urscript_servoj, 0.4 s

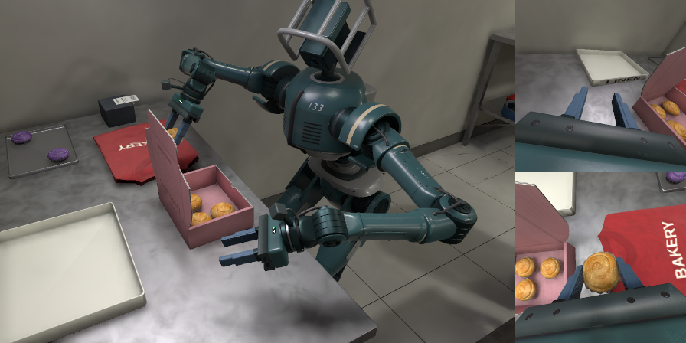R joints 103 54 -81 125 -105 91 68, 459 -195 995, 56 0 -83, 3 -100 3, 57. L joints 58 76 -49 100 -70 33 -27, 576 324 1003, 77 -55 -33, -58 -81 1, 45. Torso joints 280. Base. Camera 871 853 1596, -47 -68 -55, -82 57 1
servoj([1.7945, 0.9471, -1.4054, 2.1867, -1.8262, 1.5859, 1.1811]) # right
rq_move(124) # right
servoj([1.0061, 1.3216, -0.8499, 1.7458, -1.2174, 0.5824, -0.4691]) # left
rq_move(151) # left
set_torso([0.280])
set_base([0.000, 0.000, 0.0000])

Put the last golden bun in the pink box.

servoj([1.7947, 0.9484, -1.4050, 2.1875, -1.8259, 1.5857, 1.1809]) # right
servoj([1.0067, 1.3220, -0.8501, 1.7471, -1.2187, 0.5822, -0.4673]) # left
set_base([-0.005, 0.017, -0.0236])
